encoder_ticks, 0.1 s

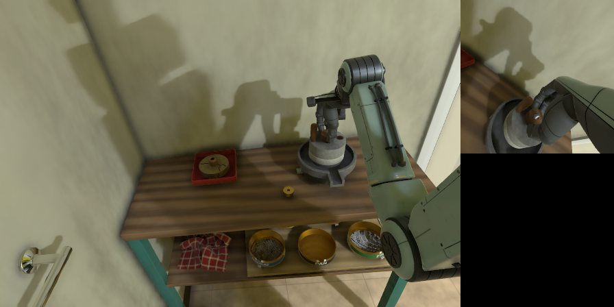R joints 49 10 116 -3 -89 3, 439 -394 146, 0 0 -100, 61 -79 0, 35, tips 19 28 148, 31 81 150, 8 83 150, -13 52 68. Torso joints 723. Base. Camera 190 276 647, 55 -56 -62, -78 -61 -14
2602,2167,3366,2019,1032,2082,35,19,28,148,31,81,150,8,83,150,-13,52,68,723,0,0,2048

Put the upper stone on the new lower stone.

2601,2193,3398,2020,975,2077,52,19,20,148,30,93,149,8,94,150,-13,50,74,723,0,0,2048
